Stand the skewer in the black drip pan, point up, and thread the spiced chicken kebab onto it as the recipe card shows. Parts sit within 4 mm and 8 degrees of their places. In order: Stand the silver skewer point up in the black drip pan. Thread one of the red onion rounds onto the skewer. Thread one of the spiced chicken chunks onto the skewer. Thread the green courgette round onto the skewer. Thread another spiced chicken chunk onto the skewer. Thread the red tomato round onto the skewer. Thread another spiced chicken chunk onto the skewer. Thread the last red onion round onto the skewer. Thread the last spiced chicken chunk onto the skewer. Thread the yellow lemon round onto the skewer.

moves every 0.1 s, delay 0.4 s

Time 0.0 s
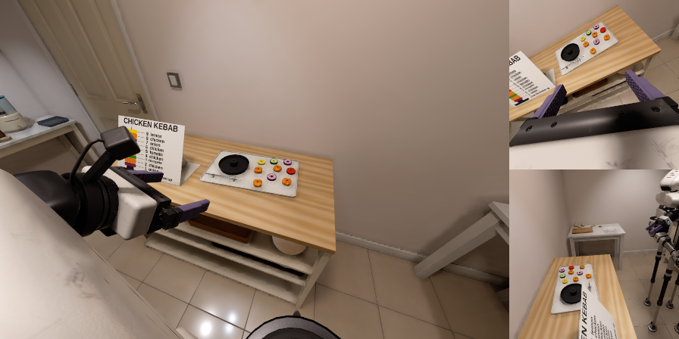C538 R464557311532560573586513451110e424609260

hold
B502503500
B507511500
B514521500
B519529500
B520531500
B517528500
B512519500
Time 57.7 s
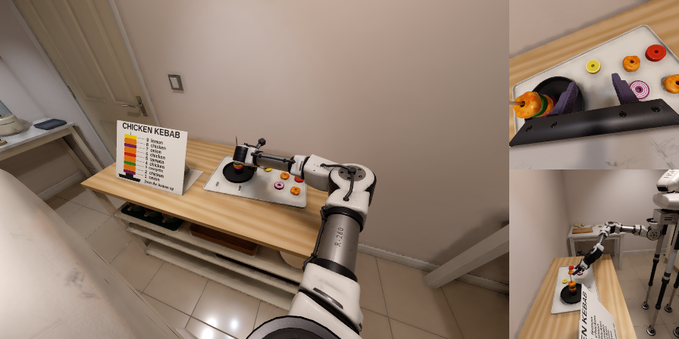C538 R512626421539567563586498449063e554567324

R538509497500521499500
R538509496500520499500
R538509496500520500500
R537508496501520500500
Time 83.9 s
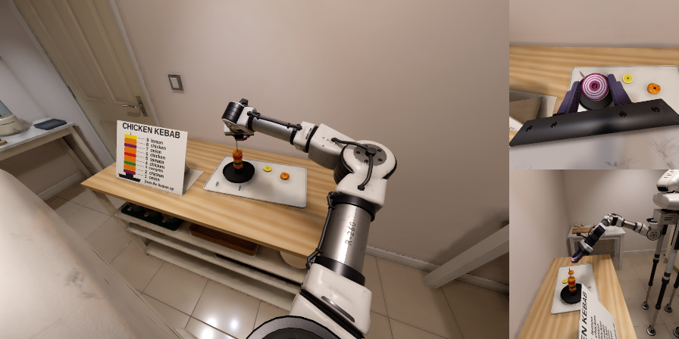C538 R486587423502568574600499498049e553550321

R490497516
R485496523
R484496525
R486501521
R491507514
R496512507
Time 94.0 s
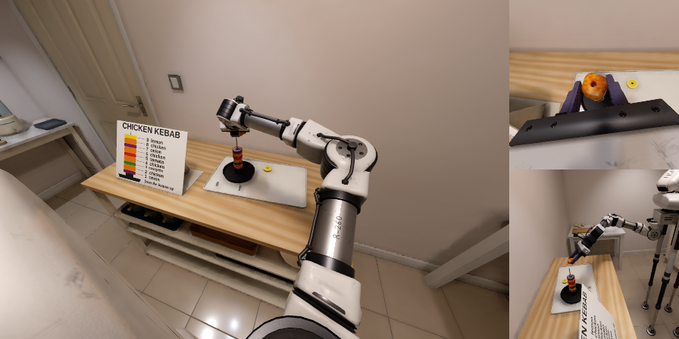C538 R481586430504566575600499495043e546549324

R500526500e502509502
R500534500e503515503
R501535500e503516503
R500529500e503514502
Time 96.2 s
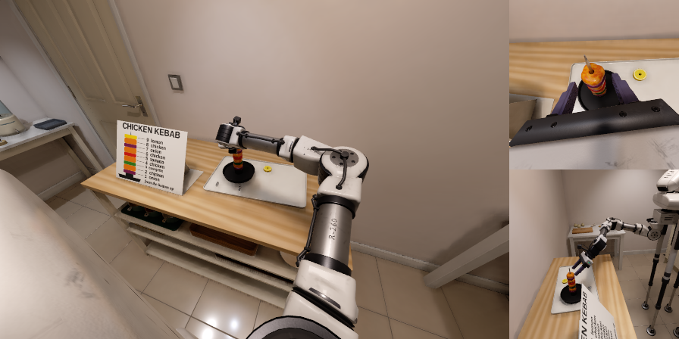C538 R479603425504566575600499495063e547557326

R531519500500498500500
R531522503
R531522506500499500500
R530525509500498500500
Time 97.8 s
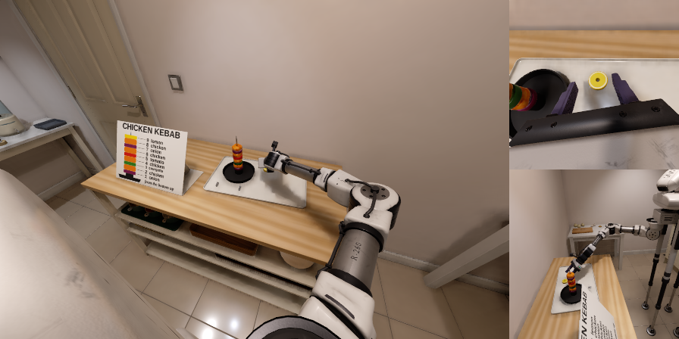C538 R518636434498565576600499503063e566575316

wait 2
R500509505
R500518511
R499524514
R499522514
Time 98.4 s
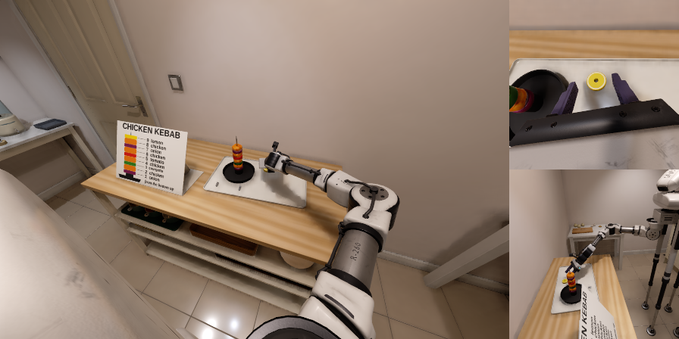C538 R518636435498565576600499503063e566575316

R500518512
R500514509
hold
R499503501
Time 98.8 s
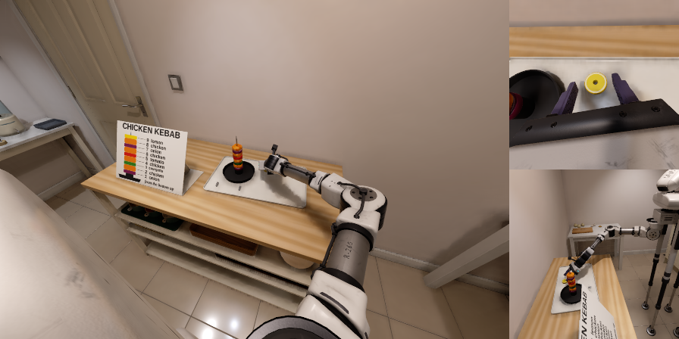C538 R518642438498565576600499503063e563579319

R500500500
R500500500500500500476
hold
hold
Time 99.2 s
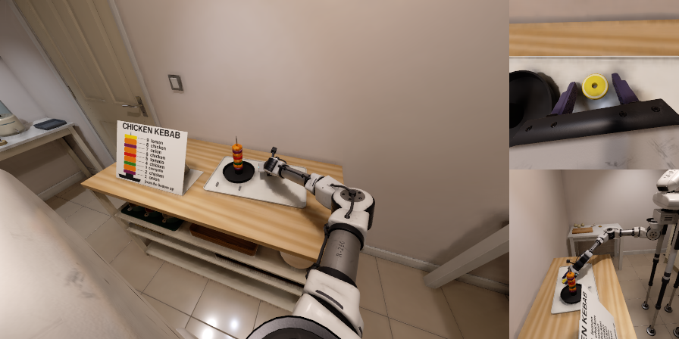C538 R518648442498565576600499503063e560583321

hold
hold
hold
hold
R500500500500500500494
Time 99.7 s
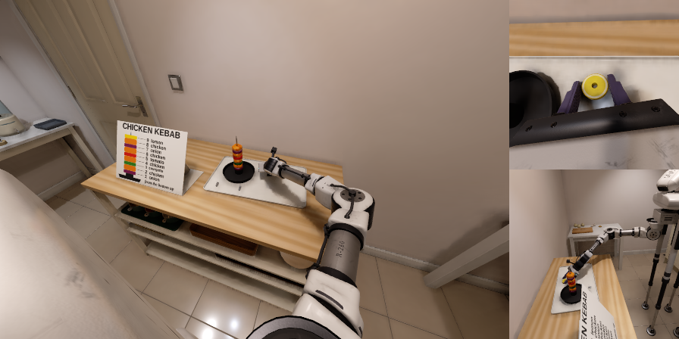C538 R518648442498565576600499503047e560583321

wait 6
R500491500
R499480500
R496468498
R492463495
R485460491
R480459487e501473498
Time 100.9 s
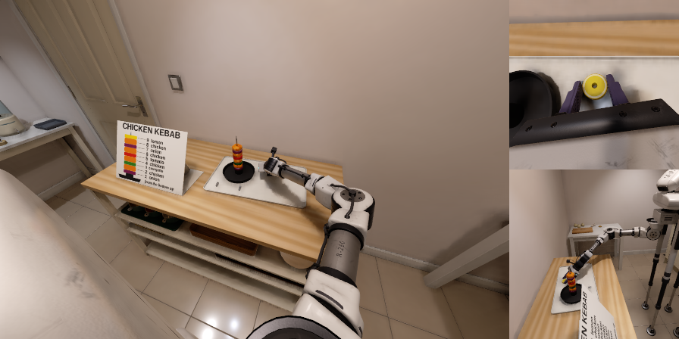C538 R518647442498565576600499503044e560583321

R475456485e499471498
R473455483e497469498
R471454483
R471454482
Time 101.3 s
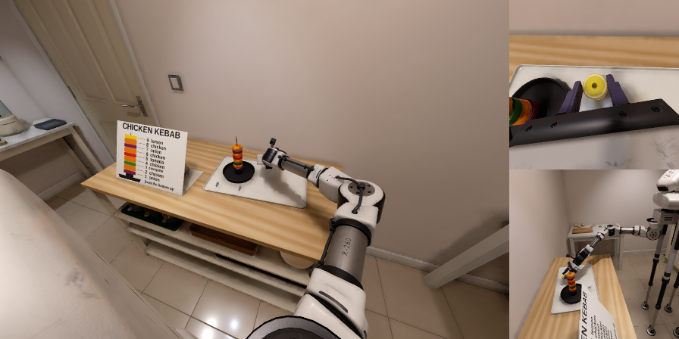C538 R515633440498565576600499503044e561575320

R471454483
R471455483
R472457484e489474499
R474460485e490481500
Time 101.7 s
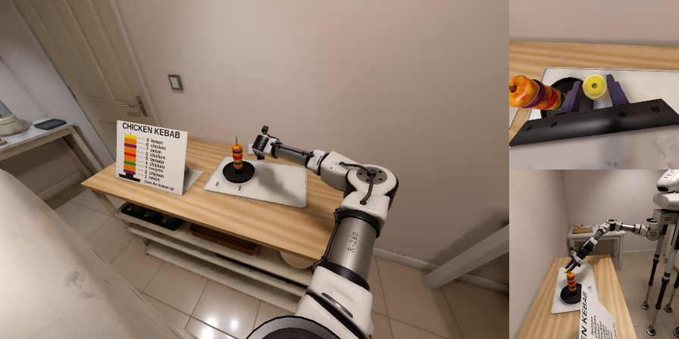C538 R505615434499564576600499502044e561562319

R481470488e495495502
R488481493e498502502
R495491497
R497496499
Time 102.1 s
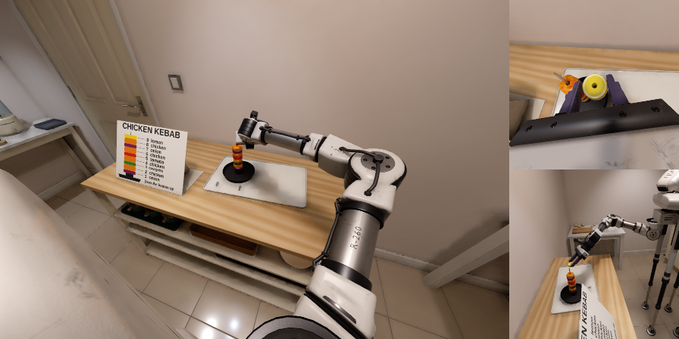C538 R493596427499564576600499502044e557552318

hold
hold
hold
R500500500
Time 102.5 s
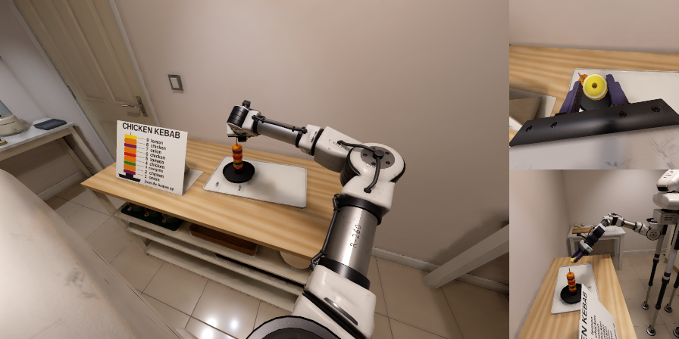C538 R488588424499565576600499502044e556551319

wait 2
R494498507
R488497515
R483496522
R482496524
R485501519
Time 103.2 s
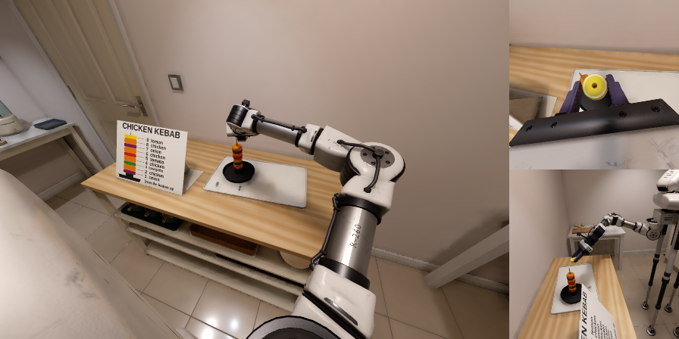C538 R487587424499565576600499502044e555550319

R490508512
R496513506
R499515503
R499519500e501505501
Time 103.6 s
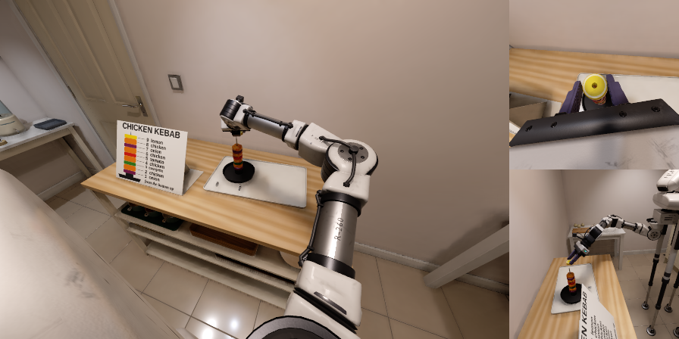C538 R480586432499565576600499503044e547552324

R499522499
R500523500
R500523500
R500519500
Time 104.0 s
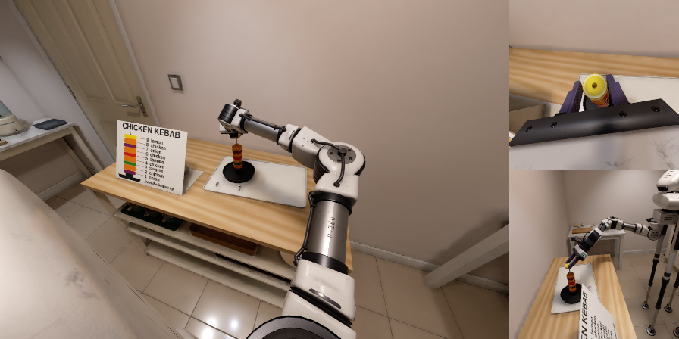C538 R479591435499565576600499503044e544555327

R500514500500500500519
R500507500
hold
hold
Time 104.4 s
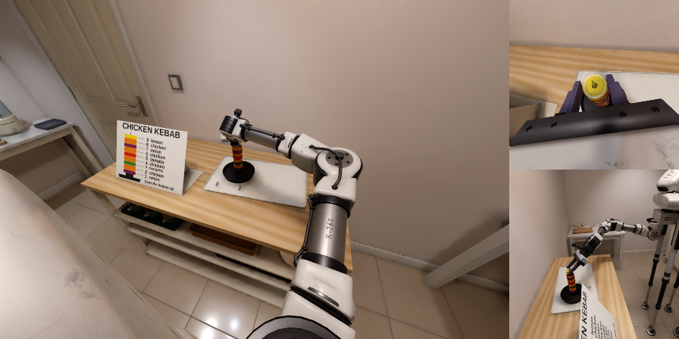C538 R478600434499565576600499503044e544558327

hold
R500500500
hold
hold
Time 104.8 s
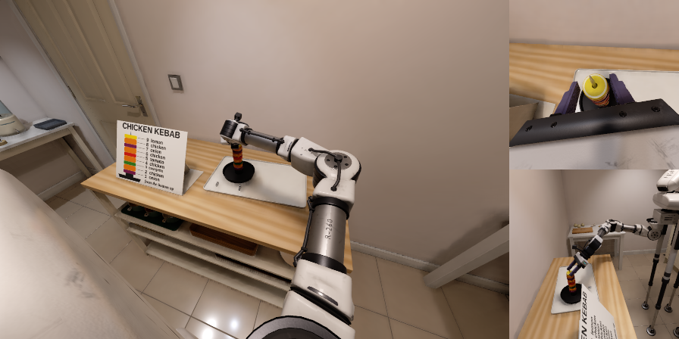C538 R479603434499564576600499502062e545560328

R501496493
R501490485500500500527
R501482473
R502479465e518480485
R502477458e521477481
R502477455e520477480
R501479456499500500500e519485482
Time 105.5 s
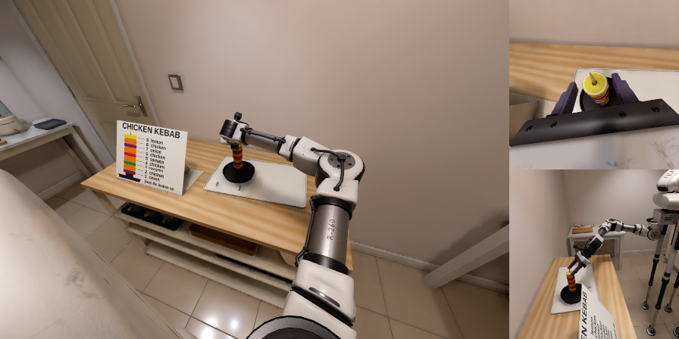C538 R479601432499564577600499503063e547559327

R501481460e518498487
R501485470e514503491
R501490480
R501495490
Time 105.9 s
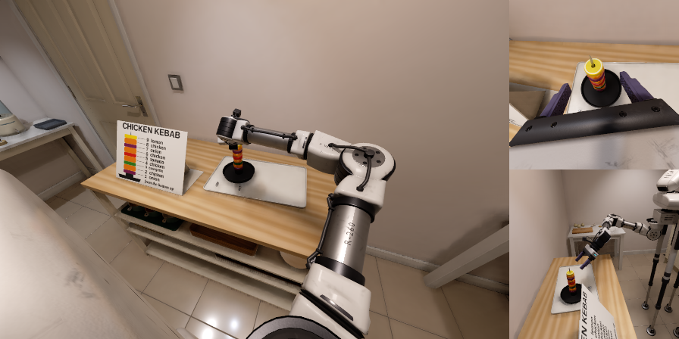C538 R479592416499564577600499503090e554551320

hold
hold
hold
hold
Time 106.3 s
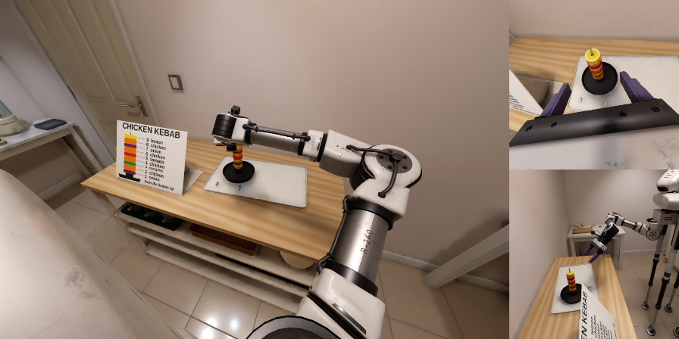C538 R480585403498564576600499503090e560549315

hold
hold
hold
hold
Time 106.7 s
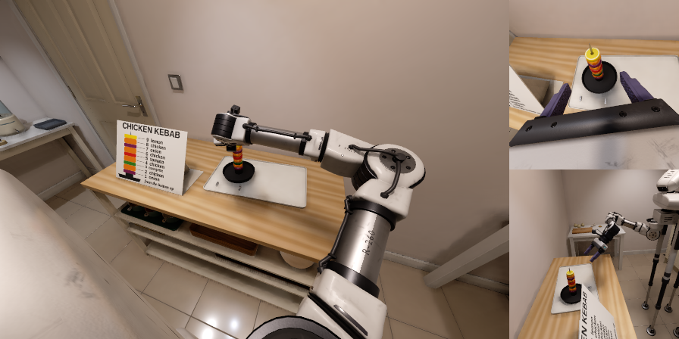C538 R480585402499565576600499502090e560549315

hold
hold
hold
hold
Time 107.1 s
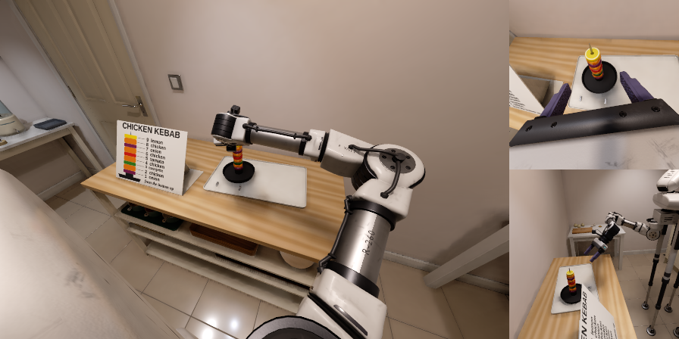C538 R480585402499565576600499502090e560549315

done
